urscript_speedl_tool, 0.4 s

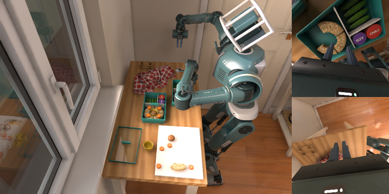R 225 945 1522, 1 100 0, 99 -1 -11, 13. L 245 1039 1122, -1 100 0, 77 0 64, 38. Base. Camera 1099, -2 70 72, 100 3 0

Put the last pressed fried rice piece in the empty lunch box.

speedl(in_tool([0.000, 0.000, 0.000, 0.00, 0.00, 0.00]), a=5) # right
rq_move(226) # right
speedl(in_tool([-0.103, -0.134, -0.051, 0.00, 0.01, -1.22]), a=5) # left
rq_move(149) # left
set_base([0.000, 0.000, 0.000])
